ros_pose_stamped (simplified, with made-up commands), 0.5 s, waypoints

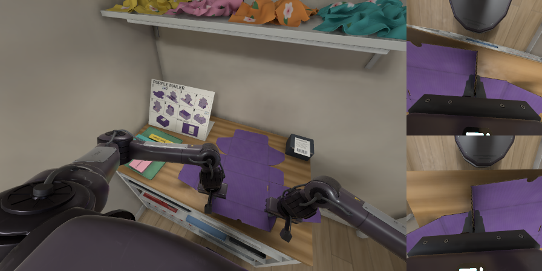R 404 -143 55, 9 8 -99, -8 99 7, 2. L 373 101 55, 11 -5 -99, -17 98 -7, 2. Base. Camera 125 34 726, 61 29 -74, 43 -90 0
right_pose: {position: {x: 0.4043, y: -0.1431, z: 0.0545}, orientation: {x: -0.041, y: 0.997, z: 0.037, w: 0.046}}
right_gripper: {position: 0.0024}
left_pose: {position: {x: 0.3728, y: 0.1007, z: 0.0549}, orientation: {x: -0.085, y: 0.994, z: -0.032, w: 0.053}}
left_gripper: {position: 0.0025}
base: {forward: 0.0000, left: 0.0000, turn_left: 0.000}

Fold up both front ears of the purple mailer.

right_pose: {position: {x: 0.4217, y: -0.1407, z: 0.0529}, orientation: {x: -0.033, y: 0.990, z: 0.021, w: -0.136}}
right_gripper: {position: 0.0005}
left_pose: {position: {x: 0.3899, y: 0.1040, z: 0.0535}, orientation: {x: -0.091, y: 0.986, z: -0.038, w: -0.131}}
left_gripper: {position: 0.0004}
base: {forward: 0.0001, left: 0.0000, turn_left: 0.000}
